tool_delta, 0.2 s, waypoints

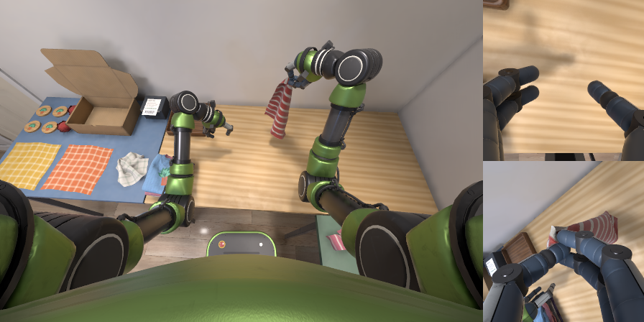R 174 424 524, -14 83 54, 79 42 -44, 0, tips 0 -2 143, 12 2 146, -12 -1 144. L -95 657 469, 10 98 17, 100 -9 -3, 51, tips 0 34 146, 12 -33 146, -12 -33 147. Base. Head 0 63. Camera 829, 0 89 45, 100 0 0

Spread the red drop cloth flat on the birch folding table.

R488456474503503497500t500523485i500478487m500482489 L500500500500500500501i500499500m500500500 B500500500
